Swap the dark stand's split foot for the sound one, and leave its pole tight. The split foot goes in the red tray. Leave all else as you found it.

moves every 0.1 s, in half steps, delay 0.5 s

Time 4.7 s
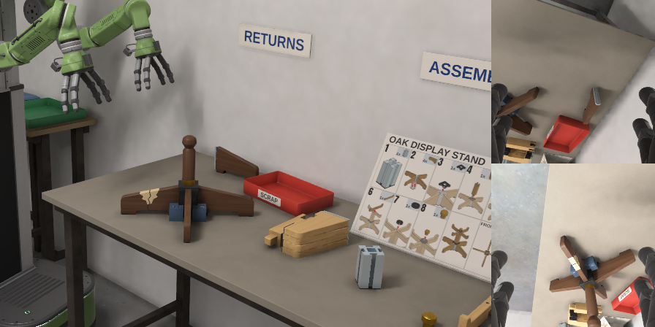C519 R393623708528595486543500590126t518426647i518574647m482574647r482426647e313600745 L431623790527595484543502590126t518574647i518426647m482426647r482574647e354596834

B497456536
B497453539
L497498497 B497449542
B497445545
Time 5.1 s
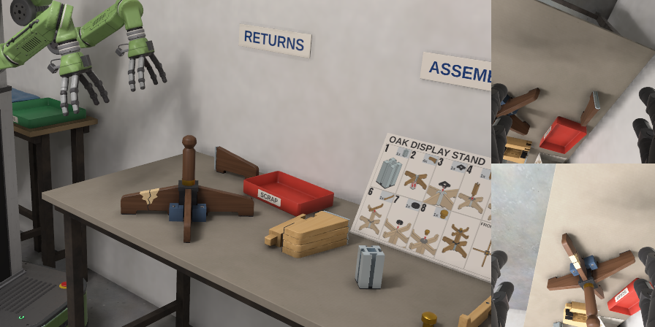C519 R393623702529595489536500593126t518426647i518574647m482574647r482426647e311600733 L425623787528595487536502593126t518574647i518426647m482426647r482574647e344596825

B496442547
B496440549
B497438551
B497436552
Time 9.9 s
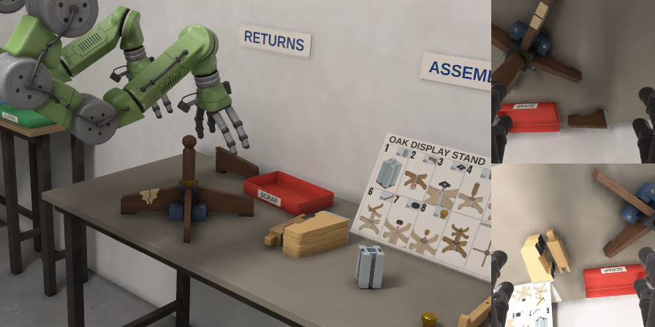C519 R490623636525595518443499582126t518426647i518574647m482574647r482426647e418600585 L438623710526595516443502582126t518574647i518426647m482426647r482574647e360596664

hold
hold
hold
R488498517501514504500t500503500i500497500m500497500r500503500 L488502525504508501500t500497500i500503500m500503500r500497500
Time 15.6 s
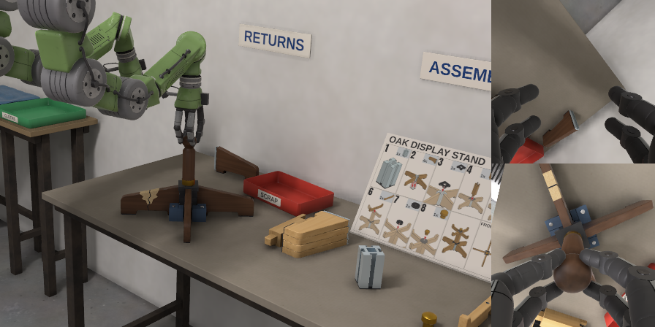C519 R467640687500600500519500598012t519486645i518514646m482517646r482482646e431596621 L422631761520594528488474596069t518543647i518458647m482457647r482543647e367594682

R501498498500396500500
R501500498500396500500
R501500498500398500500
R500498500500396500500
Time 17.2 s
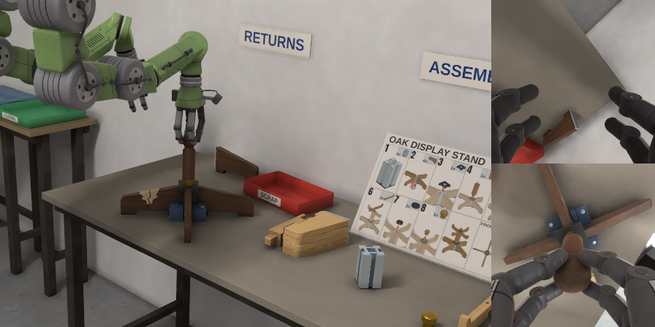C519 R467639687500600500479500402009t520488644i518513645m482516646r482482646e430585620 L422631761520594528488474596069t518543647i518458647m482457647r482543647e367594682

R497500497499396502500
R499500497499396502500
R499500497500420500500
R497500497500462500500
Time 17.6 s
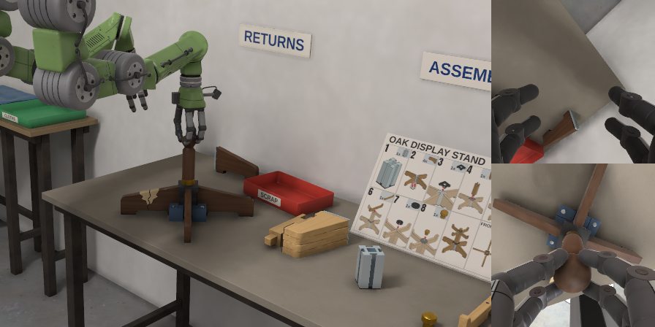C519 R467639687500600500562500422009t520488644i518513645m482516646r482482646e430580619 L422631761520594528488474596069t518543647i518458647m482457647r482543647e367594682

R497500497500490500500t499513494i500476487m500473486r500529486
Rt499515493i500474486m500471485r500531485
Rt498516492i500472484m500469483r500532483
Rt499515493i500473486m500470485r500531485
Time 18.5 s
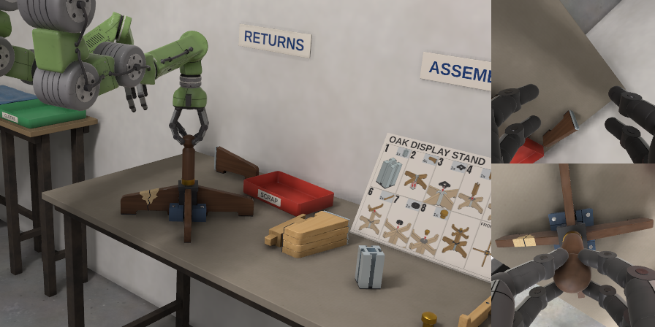C519 R467639687500600500600500496008t520488644i518513645m482516646r482482646e430577619 L422631761520594528488474596069t518543647i518458647m482457647r482543647e367594682

R499498497500520500500t499496501i500506501r500496501
R499498496500558500500t499500500i500501500m500501500r500499500
R501498498500594500500t500502500i500499500m500499500
R501498498501608498500r500501500
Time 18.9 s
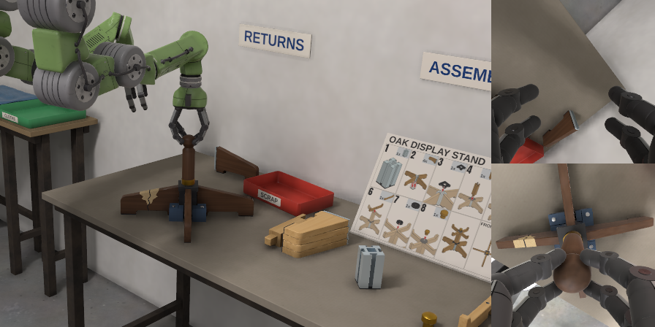C519 R467640687500600500600500493022t519480645i518519646m482520646r482480646e430577619 L422631761520594528488474596069t518543647i518458647m482457647r482543647e367594682

R499498497501610498500i500499500
R499500496502610501500
R501498496502612501500
R499498497500610500500
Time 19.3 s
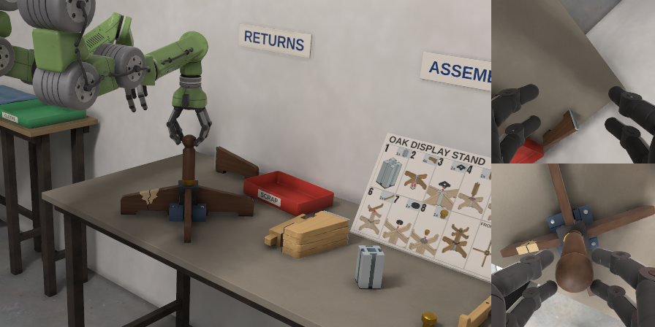C519 R467640687500600500596500472036t518474647i518526647m482526647r482475647e430578619 L422631761520594528488474596069t518543647i518458647m482457647r482543647e367594682

R499498497500610500500
R499498497500610500500
R499498497500612500500
R499500497500610500500
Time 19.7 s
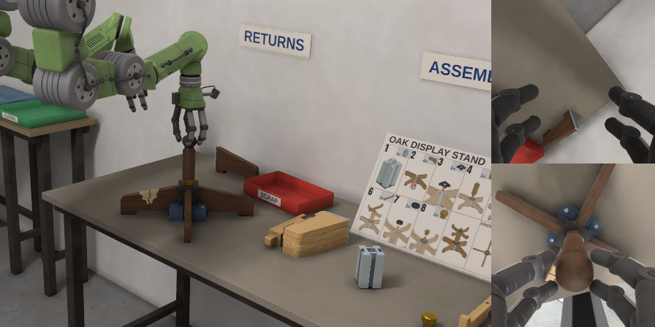C519 R467640687500600500545500410033t518476647i518525647m482525647r482475647e430583619 L422631761520594528488474596069t518543647i518458647m482457647r482543647e367594682

R499500497500610500500
R501498496500610500500
R501498496500612500500
R499498497500612500500
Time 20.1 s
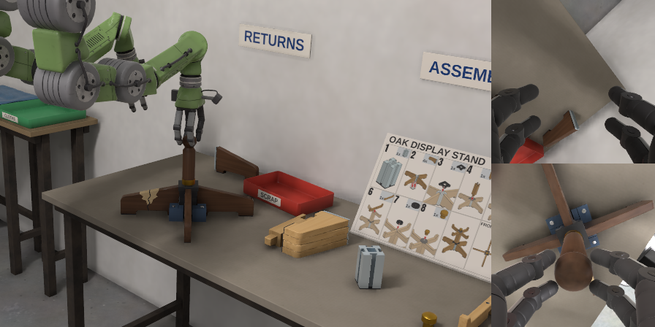C519 R467639687500600500464500407033t518476647i518525647m482525647r482476647e430587619 L422631761520594528488474596069t518543647i518458647m482457647r482543647e367594682

R499498497500610500500
R499500497500610500500
R499500497500610500500
R499498497500610500500
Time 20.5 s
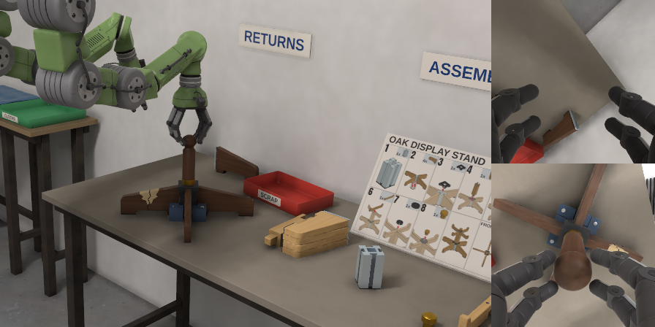C519 R467639687500600500407500464033t518476647i518525647m482525647r482476647e430591620 L422631761520594528488474596069t518543647i518458647m482457647r482543647e367594682

R499498496500610500500
R501498496502610501500
R499500496502612501500
R499498497500612500500
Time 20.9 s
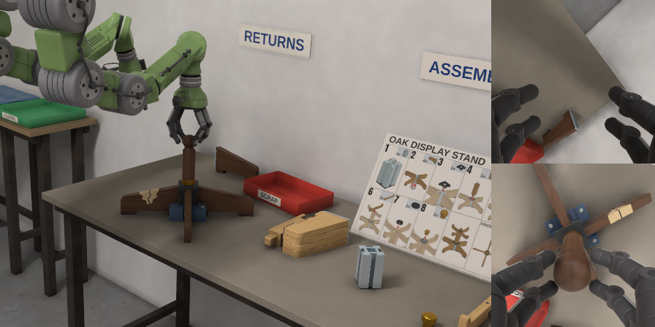C519 R467640687500600500411500546033t518476647i518525647m482525647r482476647e431594621 L422631761520594528488474596069t518543647i518458647m482457647r482543647e367594682

R499498497500596500500
R501498498500554500500
R499500496500518500500
R499498496
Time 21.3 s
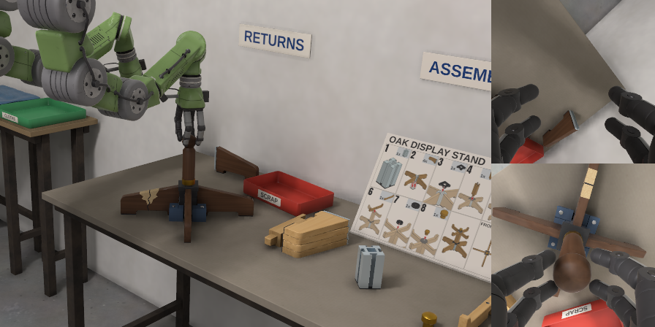C519 R467640687500600500474500596033t518476647i518525647m482525647r482476647e431598622 L422631761520594528488474596069t518543647i518458647m482457647r482543647e367594682

hold
hold
R499498497500496500500t500501500i500499500m500499500r500502500
R499498497500494500500t500505500i500495500m500495500r500506500
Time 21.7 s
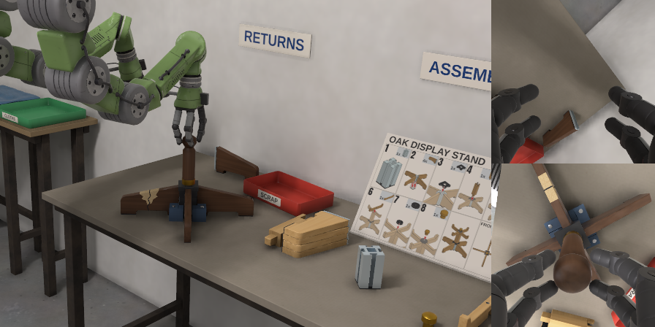C519 R467640687500600500538500593033t518476647i518525647m482525647r482476647e431600622 L422631761520594528488474596069t518543647i518458647m482457647r482543647e367594682

R501498498500494500500
R499498497500496500500t500505500i500495500m500495500r500506500
R499498497500496500500t500505500i500495500m500495500r500501500
R499500496500494500500t500505500i500495500m500498500
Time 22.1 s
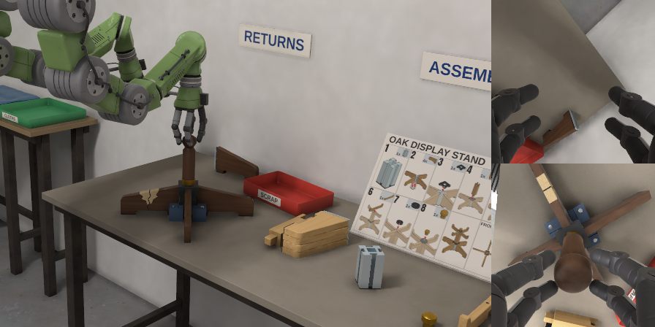C519 R467640687500600500539500592033t518476647i518525647m482525647r482476647e431600622 L422631761520594528488474596069t518543647i518458647m482457647r482543647e367594682

R499500497500494500500t501500500i500495500m500500499
R499500497500488500500t500503499i500496499m500495499r500506498
R499500497500450500500t500510496i500488495m500486495r500516494
R499500496500412500500t500514495i500483493m500481493r500521492
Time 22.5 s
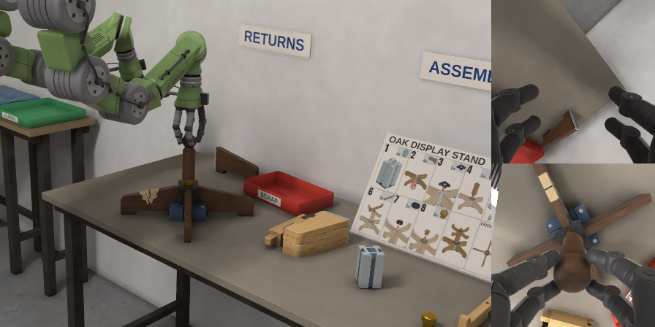C519 R467639687500600500536500593024t518480647i518521647m482520647r482480647e431600622 L422631761520594528488474596069t518543647i518458647m482457647r482543647e367594682

R499498496502394501500i500482492m500481492r500521491
R501498498502390501500t499513494i500481491m500479491r500523490
R501498498500388500500t499514493i500479490m500476489r500525489
R501498498500390500500m500475489r500526489
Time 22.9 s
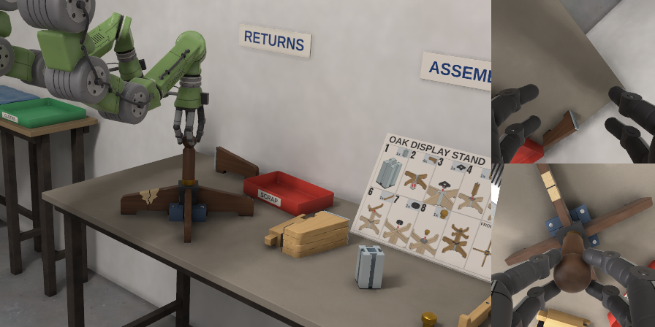C519 R467639687500600500525500597018t519483647i518517647m482519646r482480647e431599622 L422631761520594528488474596069t518543647i518458647m482457647r482543647e367594682

R499498497500390500500i500479490r500525489
R499498497500390500500
R499498497500388500500
R499498497500388500500
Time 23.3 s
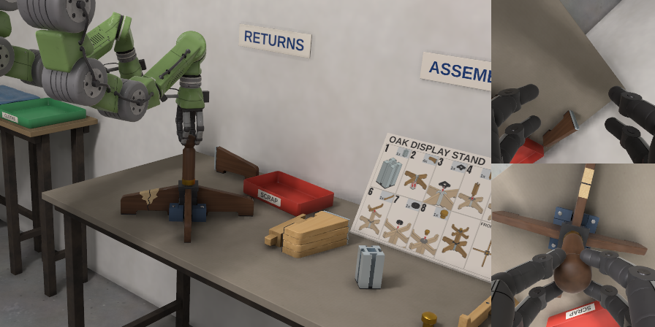C519 R467639687500600500458500591012t519486646i518515646m482517646r482482646e431598621 L422631761520594528488474596069t518543647i518458647m482457647r482543647e367594682

R499498497500390500500m501477490
R499498497500390500500
R499498497500390500500
R499498497500390500500
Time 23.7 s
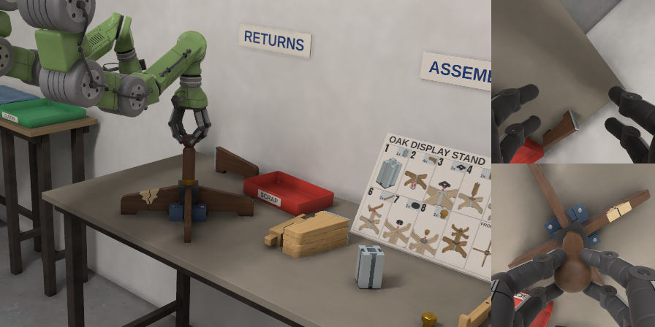C519 R467639687500600500405500531012t520487645i518515645m482517646r482483646e431595621 L422631761520594528488474596069t518543647i518458647m482457647r482543647e367594682

R499498497500390500500
R499498497500390500500t498513494i501479490m501476489r501525489
R499498497500390500500
R499498497500388500500
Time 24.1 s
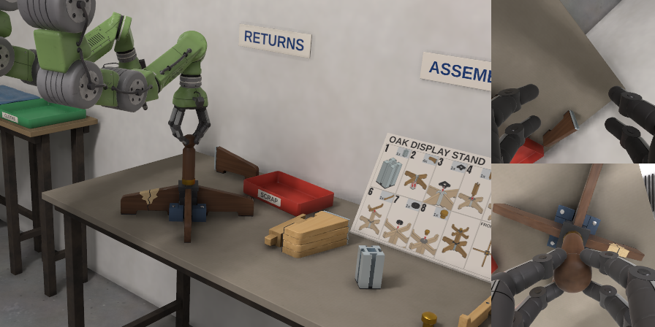C519 R467639687500600500419500441012t520487645i518515645m482517646r482483646e430590620 L422631761520594528488474596069t518543647i518458647m482457647r482543647e367594682

R499498497500390500500i501479490m501477490r501524490
R499498497500390500500i501479490m501477490r501524490
R499498497500390500500i501479490m501477490r501524490
R497498497502390501500i501479490m501476489r501524489
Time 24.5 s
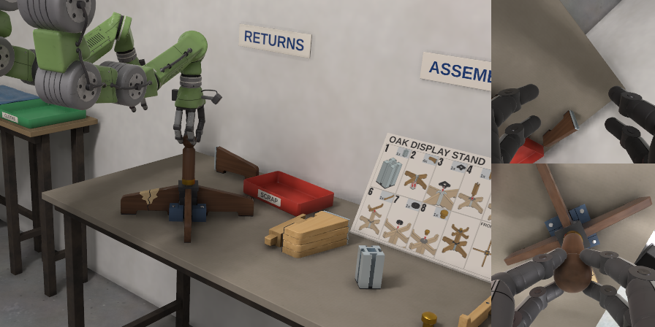C519 R467639687500600500478500402012t520487645i518515645m482517646r482483646e430588620 L422631761520594528488474596069t518543647i518458647m482457647r482543647e367594682

R499498497502390501500i501479490m501476489r501524489
R499498497500396500500i501479490m501476489r501524489
R499498497500436500500i502479490m502476489r502524490
R499498497500476500500i502479490m502476489r502524489
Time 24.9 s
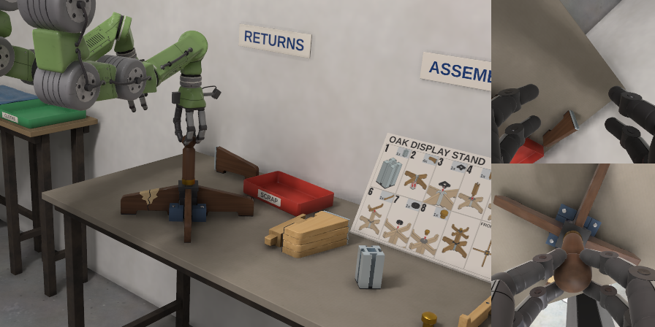C519 R467639687500600500558499418012t520487645i518515645m482517646r482483646e430584620 L422631761520594528488474596069t518543647i518458647m482457647r482543647e367594682

Ri502479490m502476489r502524490
Ri502479490m502476489r502524490
Rt499510496i501484493m501482493r501518493
R499498497500504500500t499503499i500494498m500494498r500506498
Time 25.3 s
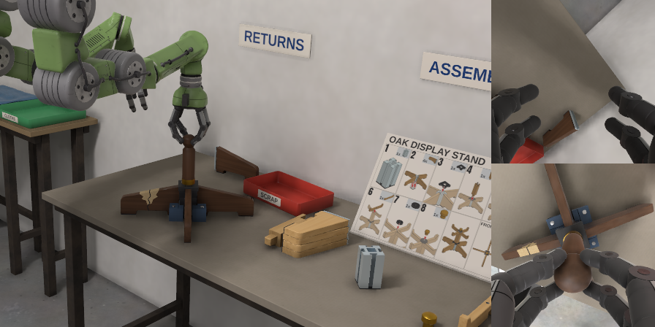C519 R467639687500600500600500492012t519487645i518515645m482517646r482483646e430580619 L422631761520594528488474596069t518543647i518458647m482457647r482543647e367594682

Rt500499500i500501500m500501500r500499500e501482498
R499500497502504501500t500499500i500501500m500501500r500499500e501482498 Le501502503
R499500496502506501500t500498500i500501500m500501500r500499500
R499500496500506500500t500498500i500502500m500501500r500498500
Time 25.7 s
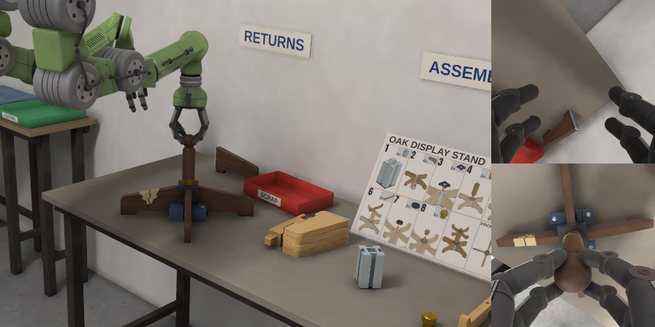C519 R467639687500600500600500496012t519487645i518515645m482517646r482483646e430580619 L422631761520594528488474596069t518543647i518458647m482457647r482543647e367594682

R499500497500512500500t500493500i500506500m500505500r500494500
R499500497500548500500t499491500i500508500m500506500r500493500
R499500496500586500500t499493500i500508500m500506499r500496500
R499498496501602498500t499497501i500504501m500502500r500499500
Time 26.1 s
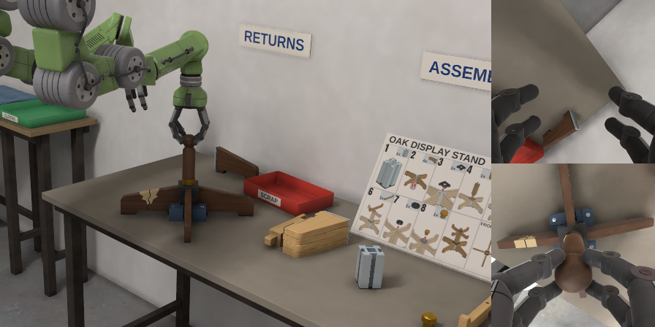C519 R467639687500600500600500492016t520485646i518517646m482520647r482481646e430578619 L422631761520594528488474596069t518543647i518458647m482457647r482543647e367594682

R499498496501606498500i500501501m500499500r500501500
R499498497500606500500
R499498497500606500500i500499500
R501498498500606500500
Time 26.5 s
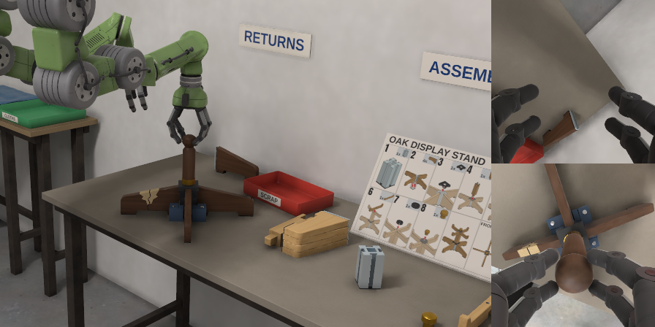C519 R467639687500600500595500468029t519477646i518523646m482524647r482475646e430579619 L422631761520594528488474596069t518543647i518458647m482457647r482543647e367594682

R499500497500606500500
R499498497500606500500
R499498497500606500500
R501498498500606500500
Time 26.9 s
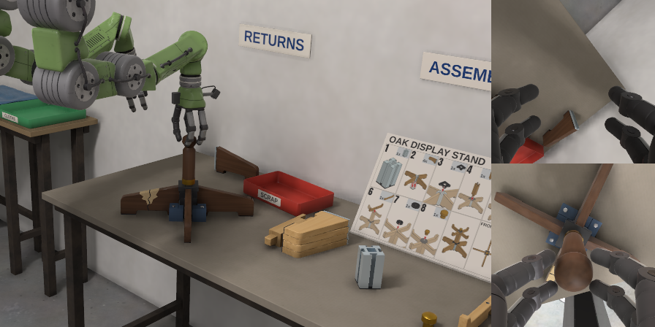C519 R467639687500600500543500410033t519475647i518525647m482525646r482475646e430583619 L422631761520594528488474596069t518543647i518457647m482457647r482543647e367594682

R499498496501606498500
R499498496501606498500
R499500497500606500500
R499500497502606501500
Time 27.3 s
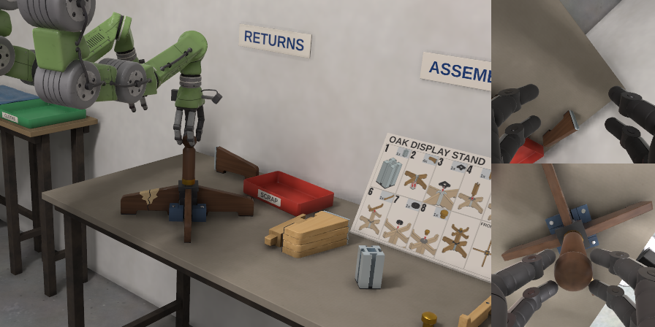C519 R467639687500600500465500406033t519475647i518525647m482524646r482475646e430587620 L422631761520594528488474596069t518543647i518458647m482457647r482543647e367594682

R501498498502606501500
R501498496500606500500
R499498497500606500500
R499498497500606500500
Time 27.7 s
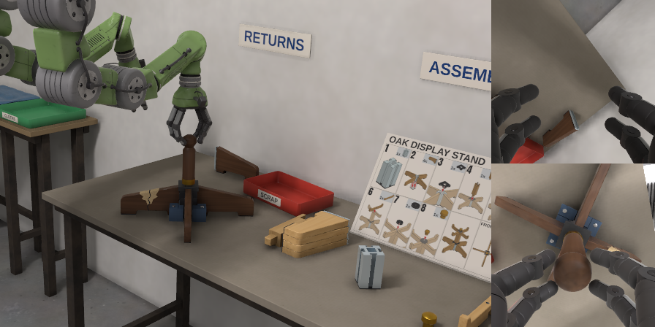C519 R467639687500600500408500460033t519475647i518525647m482524646r482475646e430590620 L422631761520594528488474596069t518543647i518458647m482457647r482543647e367594682

R499500496500606500500
R499500497502606501500
R499498497502606501500
R499498496500606500500
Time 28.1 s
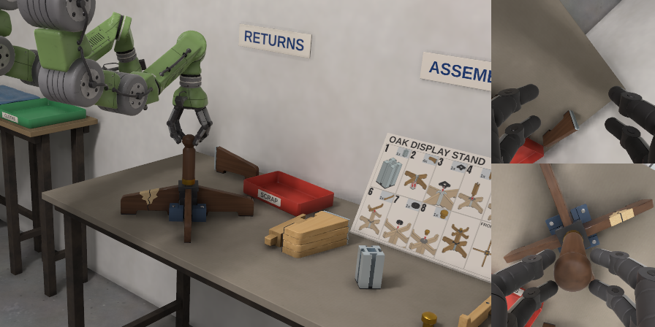C519 R467639687500600500407500538033t519475647i518525647m482524646r482475646e431594621 L422631761520594528488474596069t518543647i518458647m482457647r482543647e367594682

R501498496500606500500
R499498497500606500500
R499498497500606500500
R499498497500606500500
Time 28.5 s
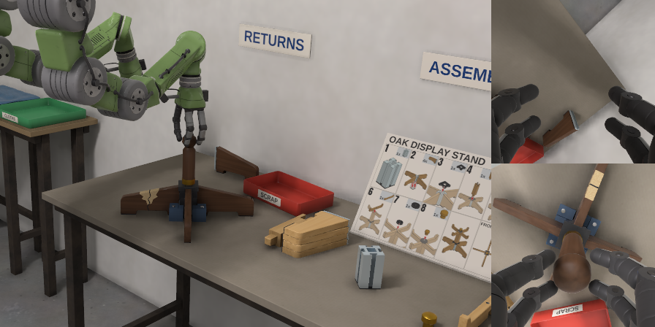C519 R467639687500600500463500593033t519475647i518525647m482524646r482475646e431597621 L422631761520594528488474596069t518543647i518457647m482457647r482543647e367594682

R499498496502598501500
R499498496502562501500
hold
hold
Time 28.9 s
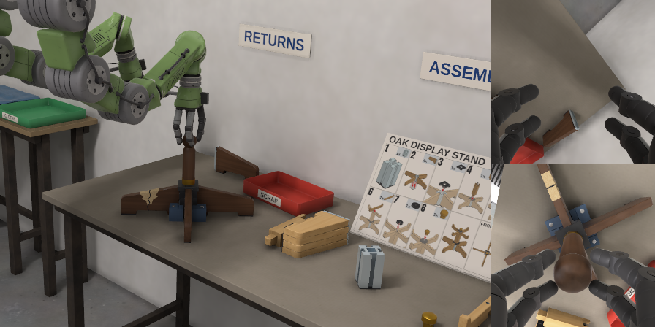C519 R467639687500600500541500591033t519475647i518525647m482524646r482475646e431600622 L422631761520594528488474596069t518543647i518458647m482457647r482543647e367594682

hold
R501500498500498500500t500506500i500495500m500496500r500505500
R501500498500496500500
R499498497500494500500t500506500i500495500m500496500
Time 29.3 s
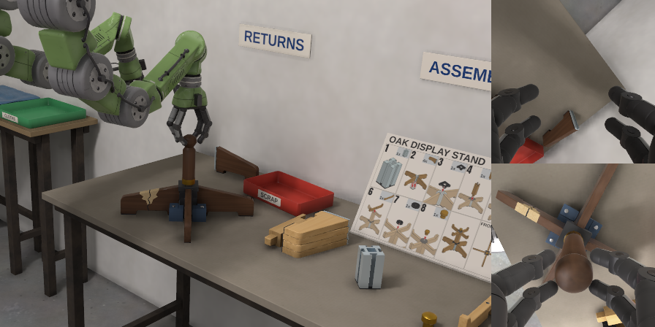C519 R467639687500600500584500554033t519475647i518525647m482524646r482475646e432602623 L422631761520594528488474596069t518543647i518458647m482457647r482543647e367594682

R499496497500494500500t500506500i500495500m500496500r500505500
R499498496501494498500t500506500i500495500m500500501r500499500
R499498496501494498500t500501500i500495500r500499500
R499498497500494500500t500505498i500495498m500494498r500506498
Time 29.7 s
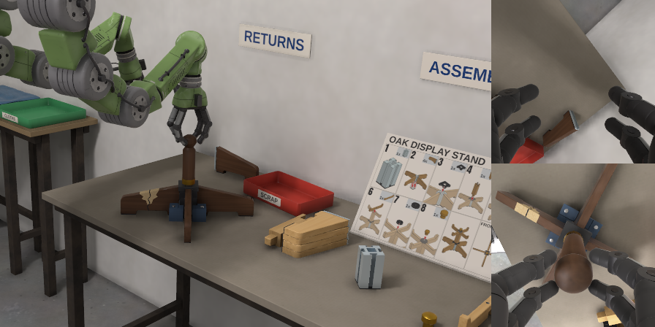C519 R467639687500600500584500555028t519478647i518523647m482523646r482478646e432602623 L422631761520594528488474596069t518543647i518458647m482457647r482543647e367594682

R501500498500488500500t500511495i500486494m500484494r500516495
R501500496500454500500t500514494i500483492m500480492r500519493
R499498496500416500500i500485494m500482493
R499498496500398500500i500485494
